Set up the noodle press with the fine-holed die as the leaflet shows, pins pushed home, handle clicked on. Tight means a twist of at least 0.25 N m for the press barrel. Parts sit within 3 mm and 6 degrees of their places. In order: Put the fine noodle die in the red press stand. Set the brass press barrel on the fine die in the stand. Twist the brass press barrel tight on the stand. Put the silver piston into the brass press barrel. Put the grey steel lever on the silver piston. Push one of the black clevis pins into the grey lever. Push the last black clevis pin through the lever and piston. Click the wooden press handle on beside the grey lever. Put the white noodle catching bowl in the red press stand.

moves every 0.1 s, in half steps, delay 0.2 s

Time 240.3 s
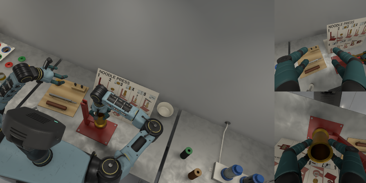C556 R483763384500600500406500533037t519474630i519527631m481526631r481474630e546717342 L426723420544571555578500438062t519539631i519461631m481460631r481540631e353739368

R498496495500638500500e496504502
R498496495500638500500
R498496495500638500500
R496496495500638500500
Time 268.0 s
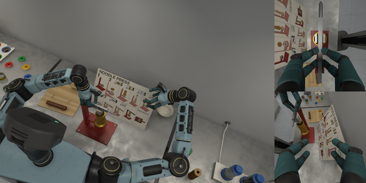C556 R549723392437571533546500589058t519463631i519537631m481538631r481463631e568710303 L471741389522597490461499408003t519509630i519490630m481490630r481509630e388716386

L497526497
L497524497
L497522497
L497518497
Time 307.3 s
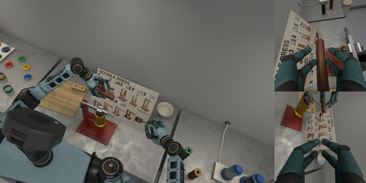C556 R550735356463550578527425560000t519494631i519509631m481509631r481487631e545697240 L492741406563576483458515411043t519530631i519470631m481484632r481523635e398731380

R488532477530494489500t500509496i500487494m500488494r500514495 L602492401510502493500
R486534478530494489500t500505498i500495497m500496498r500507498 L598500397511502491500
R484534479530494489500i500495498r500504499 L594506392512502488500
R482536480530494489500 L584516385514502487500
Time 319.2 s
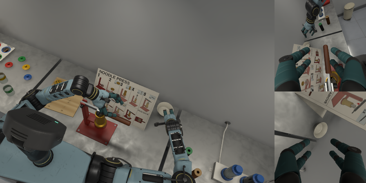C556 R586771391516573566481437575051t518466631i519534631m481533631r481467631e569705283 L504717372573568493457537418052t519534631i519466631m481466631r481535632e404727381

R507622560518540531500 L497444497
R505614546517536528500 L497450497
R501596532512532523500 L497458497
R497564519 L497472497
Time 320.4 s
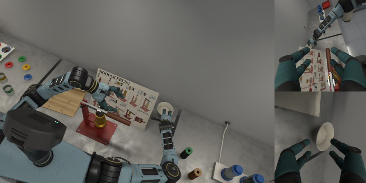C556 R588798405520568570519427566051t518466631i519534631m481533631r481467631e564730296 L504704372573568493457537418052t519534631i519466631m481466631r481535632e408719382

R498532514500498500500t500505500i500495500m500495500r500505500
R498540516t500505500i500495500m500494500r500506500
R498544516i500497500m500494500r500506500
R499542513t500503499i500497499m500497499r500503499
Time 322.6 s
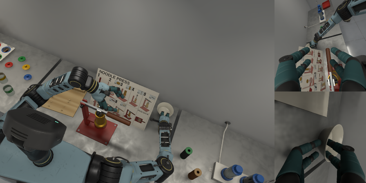C556 R589810409519568570518427566005t518497626i519519631m481517631r481491627e560737304 L504705372573568493457537418052t519534631i519466631m481466631r481535632e408719382

Rt500508496m500501499r500507496
Rt501508496i500499500m500503500r500507496
Rt501508496i500497500m500504501r500506497
Rt501508496i500494499m500504501r500505497
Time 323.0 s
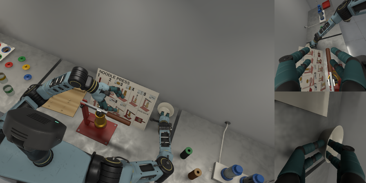C556 R589810409519568570518427566000t519504624i519521632m481518630r481498623e560737304 L504705372573568493457537418052t519534631i519466631m481466631r481535632e408719382

Rt500508496i500493498m500503501r500505498
Rt499507496m500500501r500505498
hold
hold
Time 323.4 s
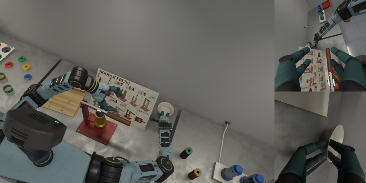C556 R589811409519568570518427566000t519509622i519522632m481523632r481504620e560737304 L504705372573568493457537418052t519534631i519466631m481466631r481535632e408719382

R495494498
hold
hold
hold
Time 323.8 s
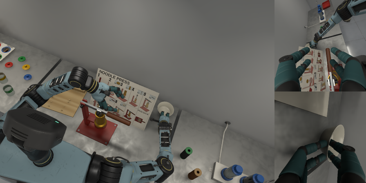C556 R589810409519568570518427566000t519509622i519523632m481523633r481506619e560737304 L504705372573568493457537418052t519534631i519466631m481466631r481535632e408719382

R497486499
R497474497
R497460497
R498452496
R497450497
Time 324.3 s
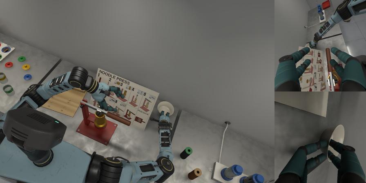C556 R589808409519568570518427566000t519509622i519523632m481523633r481506619e561736303 L504705372573568493457537418052t519534631i519466631m481466631r481535632e408719382

R497456497
R497470497
hold
hold
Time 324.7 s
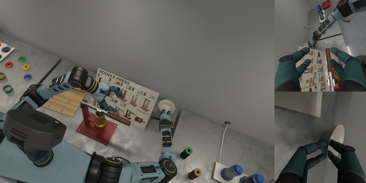C556 R589801408519568570518427566000t519509622i519523632m481523633r481506619e562733301 L504705372573568493457537418052t519534631i519466631m481466631r481535632e408719382

hold
hold
R485500472498502496500
R475504443496506495500
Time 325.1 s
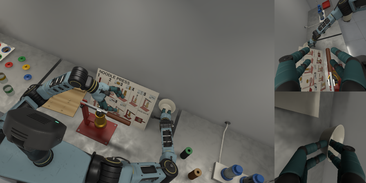C556 R589800408519568570518427566000t519509622i519523632m481523633r481506619e563732300 L504705372573568493457537418052t519534631i519466631m481466631r481535632e408719382

R463508409494508492500
R457508385495508489500
R454506369497504488500e519438421
R455506362497500488500e521412429
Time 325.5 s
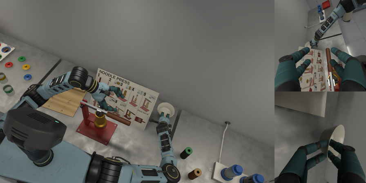C556 R585802397525570567518428567000t519509622i519523632m481523633r481506619e565729291 L504705372573568493457537418052t519534631i519466631m481466631r481535632e408719382

R456504359498494490500
R456502359499488492500
R455500360501482493500
R455500360502478495500
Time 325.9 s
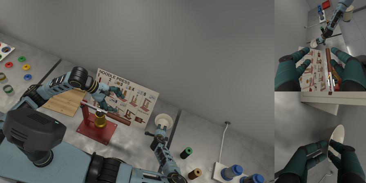C556 R579802374529568567513428568000t519509622i519523632m481523633r481506619e568713281 L504705372573568493457537418052t519534631i519466631m481466631r481535632e408719382

R452498359503472497500
R449496358504468498500
R440494362505464502500
R427492371505460502500
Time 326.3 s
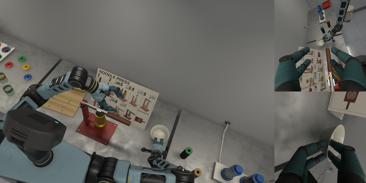C556 R572802353522567571501427568000t519509622i519523632m481523633r481507619e569696284 L504705372573568493457537418052t519534631i519466631m481466631r481535632e408719382

R408494388504456505500
R388496408504456505500
R375498436503458507500
R364500460503462507500
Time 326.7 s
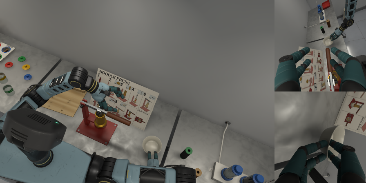C556 R559802334505565576487425565000t519509622i519523632m481523633r481507619e568691284 L504704372573568493457537418052t519534631i519466631m481466631r481535632e408719382

R359502484501468508500
R357502503499472507500
R355504519499478507500
R356506532498480505500
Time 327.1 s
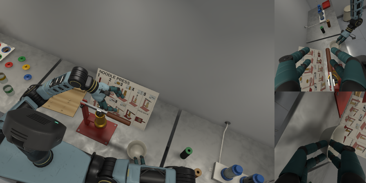C556 R537802330488565575478424561000t519509622i519523632m481523633r481507619e568695283 L504705372573568493457537418052t519534631i519466631m481466631r481535632e408719382

R358506540496484506500
R359506544496486506500
R360506550494488507500
R362508553494492507500
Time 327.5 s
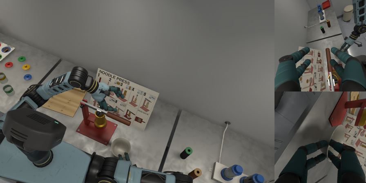C556 R515804336480565573475425561000t519509622i519523632m481523633r481507619e568706279 L504705372573568493457537418052t519534631i519466631m481466631r481535632e408719382

R363508557494494507500
R366508558494494505500
R379506552494494505500
R397504544495494504500
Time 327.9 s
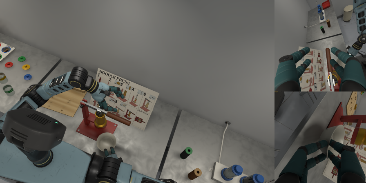C556 R494806345476567570475426562000t519509622i519523632m481523633r481507619e563727275 L504705372573568493457537418052t519534631i519466631m481466631r481535632e408719382

R429502528
hold
R485500505498498501500
hold
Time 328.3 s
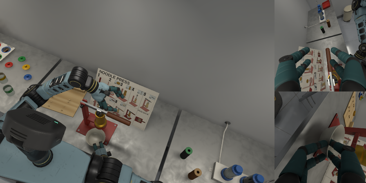C556 R481806351473568568475427563000t519509622i519523632m481523633r481507619e557741277 L504705372573568493457537418052t519534631i519466631m481466631r481535632e408719382

R497498499
hold
R498498501
R503500512
R511502524
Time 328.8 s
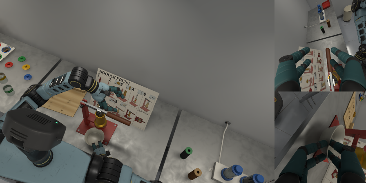C556 R480806351473568568475427564000t519509622i519523632m481523633r481507619e556741277 L504705372573568493457537418052t519534631i519466631m481466631r481535632e408719382

R518502540
R523504551
R524502559
R525502561499500498500
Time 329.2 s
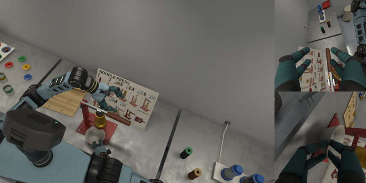C556 R482807355473568568475427564000t519509622i519523632m481523633r481507619e557742280 L504705372573568493457537418052t519534631i519466631m481466631r481535632e408719382

R524504557
R521506552
R515506539
R510506526
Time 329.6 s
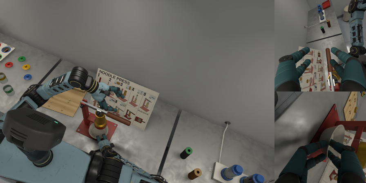C556 R487808365473569567474428564000t519509622i519523632m481523633r481507619e557742284 L504705372573568493457537418052t519534631i519466631m481466631r481535632e408719382

hold
R502502504
R500500500
hold
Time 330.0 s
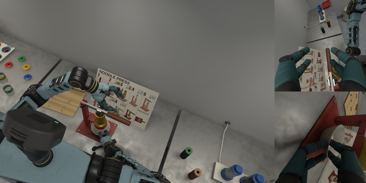C556 R488809369473569567474428564000t519509622i519523632m481523633r481507619e557743286 L504705372573568493457537418052t519534631i519466631m481466631r481535632e408719382

hold
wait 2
R499502498
hold
hold
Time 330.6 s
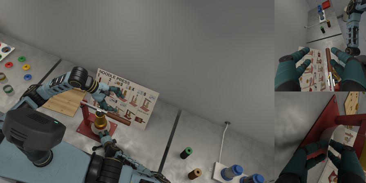C556 R489809369473569567474428564000t519510622i519523632m481523633r481507619e557743286 L504705372573568493457537418052t519534631i519466631m481466631r481535632e408719382

hold
Rt500493505i500506500m500506500r500496503
R498500501t500488507r500494504
Ri500507500m500506500r500493504
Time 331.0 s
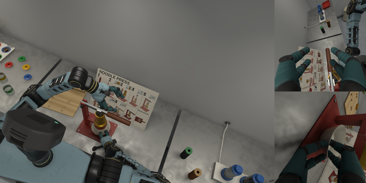C556 R489809369473569567474427564000t519509622i519524632m481524633r481506620e557743286 L504705372573568493457537418052t519534631i519466631m481466631r481535632e408719382

Rt500489505i500506500m500506500r500493504
Rt500491503m500504499r500493504
Rt500492502i500503499r500493504
Rt500492501m500502499r500493503
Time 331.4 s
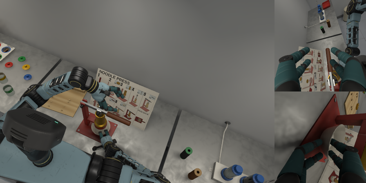C556 R489810369473569567474428564020t519495630i519531632m481531633r481498624e557743286 L504705372573568493457537418052t519534631i519466631m481466631r481535632e408719382

Rr500494503
Rm500501499r500495502
Rt500498500r500496502
Rr500497502
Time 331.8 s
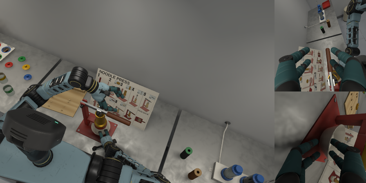C556 R489810369473569567474428564029t519487631i519532631m481532632r481491628e557743286 L504705372573568493457537418052t519534631i519466631m481466631r481535632e408719382

hold
Rr500498502
Rr500498502
R499498498t500487500i500494500m500494500r500485501
R500488496t500476500i500506499m500506500r500475500
R501474488i500506500m500506500r500477500
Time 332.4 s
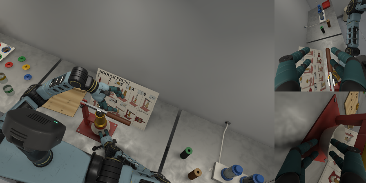C556 R489809369473569567474428564032t519484631i519532631m481532631r481485631e557743286 L504705372573568493457537418052t519534631i519466631m481466631r481535632e408719382

R510460469t500485500
R522452446t500490500r500491500
R547454433500492500500t500497500r500497500
R570464431498484501500
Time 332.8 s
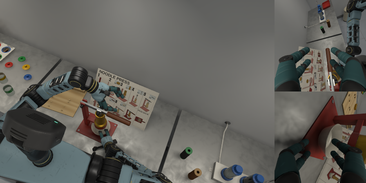C556 R491804366473569567474428564060t519461631i519537631m481537631r481463631e560738284 L504705372573568493457537418052t519534631i519466631m481466631r481535632e408719382

R599474442500470500500t500502500
R613480454499460498500
R602482463499458498500t500501500
R581482470499464498500
